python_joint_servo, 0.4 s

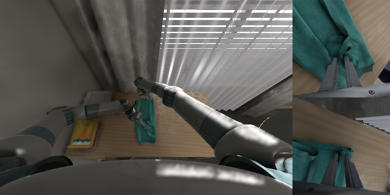R joints 58 -9 -85 32 49 -82 40, 678 -34 790, 2 -34 -94, 14 -93 34, 18. L joints 44 32 -86 97 -104 56 31, 412 29 792, -25 -47 -85, -38 -76 53, 18. Torso joints 876. Base. Head 0 54. Camera 129 2 1591, 58 0 -82, 0 -100 0
right.servo_j([1.014, -0.154, -1.492, 0.552, 0.863, -1.427, 0.694])
right.gripper.move(0.018)
left.servo_j([0.771, 0.559, -1.502, 1.695, -1.808, 0.983, 0.533])
left.gripper.move(0.018)
torso.move(0.876)
base.move(0.000, 0.000, 0.000)
head.move(-0.002, 0.951)

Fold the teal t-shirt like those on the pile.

right.servo_j([1.007, -0.075, -1.430, 0.690, 0.907, -1.401, 0.699])
left.servo_j([0.801, 0.572, -1.516, 1.730, -1.867, 1.025, 0.599])
